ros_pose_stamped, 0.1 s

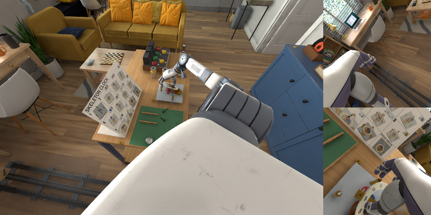R 460 -591 126, 2 -4 -100, 81 58 -1, 68, tips 15 6 124, 24 88 126, 6 88 125, -10 40 66, -21 40 59. L 539 151 523, 0 0 -100, -100 0 0, 96, tips 15 12 123, 21 -106 124, 4 -106 125, -13 -107 122, -28 -104 102. Base. Head -52 55. Camera 95 -57 767, 36 -45 -82, -78 -62 0
right_pose: {position: {x: 0.4605, y: -0.5913, z: 0.1263}, orientation: {x: 0.457, y: 0.889, z: -0.015, w: 0.016}}
right_gripper: {position: 0.0675}
right_thumb: {thumb_x: 0.0150, thumb_y: 0.0058, thumb_z: 0.1242}
right_index: {index_x: 0.0242, index_y: 0.0883, index_z: 0.1258}
right_middle: {middle_x: 0.0060, middle_y: 0.0883, middle_z: 0.1252}
right_ring: {ring_x: -0.0099, ring_y: 0.0405, ring_z: 0.0660}
right_little: {little_x: -0.0211, little_y: 0.0395, little_z: 0.0593}
left_pose: {position: {x: 0.5393, y: 0.1509, z: 0.5227}, orientation: {x: 0.707, y: -0.707, z: 0.000, w: 0.000}}
left_gripper: {position: 0.0960}
left_thumb: {thumb_x: 0.0151, thumb_y: 0.0120, thumb_z: 0.1231}
left_index: {index_x: 0.0211, index_y: -0.1056, index_z: 0.1242}
left_middle: {middle_x: 0.0040, middle_y: -0.1062, middle_z: 0.1253}
left_ring: {ring_x: -0.0125, ring_y: -0.1069, ring_z: 0.1215}
left_little: {little_x: -0.0281, little_y: -0.1044, little_z: 0.1022}
base: {forward: 0.0000, left: 0.0000, turn_left: 0.000}
head: {pan: -0.901, tilt: 0.959}

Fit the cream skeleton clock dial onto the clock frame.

right_pose: {position: {x: 0.4609, y: -0.5935, z: 0.1423}, orientation: {x: 0.457, y: 0.889, z: -0.015, w: 0.016}}
right_gripper: {position: 0.0680}
right_thumb: {thumb_x: 0.0147, thumb_y: 0.0056, thumb_z: 0.1251}
right_index: {index_x: 0.0242, index_y: 0.0885, index_z: 0.1258}
right_middle: {middle_x: 0.0060, middle_y: 0.0881, middle_z: 0.1251}
right_ring: {ring_x: -0.0098, ring_y: 0.0404, ring_z: 0.0655}
right_little: {little_x: -0.0216, little_y: 0.0396, little_z: 0.0587}
left_pose: {position: {x: 0.5394, y: 0.1509, z: 0.5226}, orientation: {x: 0.707, y: -0.707, z: 0.000, w: 0.000}}
